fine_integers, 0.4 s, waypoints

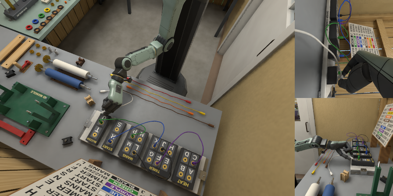R 662 -62 87, 76 -33 -57, 57 76 31, 1, tips 20 42 148, 21 71 151, 8 53 79, -14 51 70. Base. Camera 789 249 852, -36 -19 -91, -50 86 2
66170,-6161,8666,8469,20018,-93,70,2013,4216,14842,2126,7062,15063,849,5330,7867,-1358,5090,6979,0,0,0

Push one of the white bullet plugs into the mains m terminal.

66227,-5965,8697,10585,18544,-949,11,1913,4716,14742,2262,6265,14774,843,5326,7849,-1357,5094,7011,1,0,4
